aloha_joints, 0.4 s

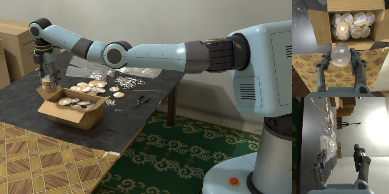R joints 67 -6 53 82 -73 5, 749 36 543, 23 97 -5, 4 5 100, 77. L joints 98 55 28 16 -107 81, 532 760 609, -1 -1 -100, -77 -64 1, 53. Torso joints 15. Camera -774 849 1269, 81 -32 -50, -36 -93 1
[1.717, 0.954, 0.488, 0.274, -1.866, 1.411, 0.51, 1.168, -0.099, 0.924, 1.424, -1.278, 0.092, 0.74, 0.015]

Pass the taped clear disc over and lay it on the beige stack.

[1.577, 1.091, 0.490, 0.421, -1.820, 1.341, 0.48, 1.167, -0.099, 0.924, 1.424, -1.278, 0.092, 0.74, 0.015]
